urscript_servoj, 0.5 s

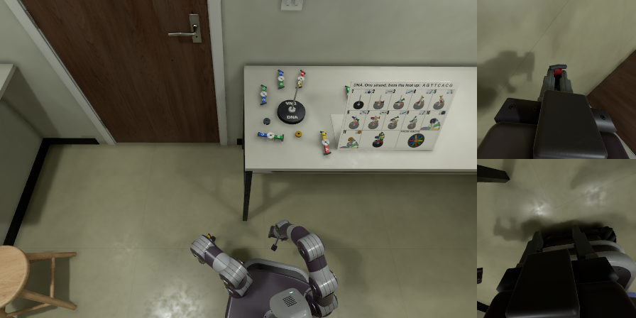R joints -37 23 18 111 1 24 38, 348 34 280, 5 4 -100, -2 -100 -4, 60. L joints 64 10 74 98 -19 -33 94, 240 466 166, 38 37 -85, 55 64 53, 13. Torso joints 63. Base. Camera -94 164 1909, 47 9 -88, 21 -98 1
servoj([-0.6542, 0.4096, 0.3108, 1.9431, 0.0162, 0.4127, 0.6606]) # right
rq_move(92) # right
servoj([1.1166, 0.1660, 1.2837, 1.7143, -0.3340, -0.5824, 1.6323]) # left
rq_move(220) # left
set_torso([0.063])
set_base([0.000, 0.000, 0.0000])

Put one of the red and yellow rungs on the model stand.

servoj([-0.6558, 0.2024, 0.5004, 2.2189, -0.1913, -0.4045, 1.0073]) # right
servoj([1.0814, 0.0633, 1.2397, 1.9214, -0.9464, -0.9850, 1.7477]) # left
rq_move(255) # left
set_base([0.000, 0.000, -0.0001])
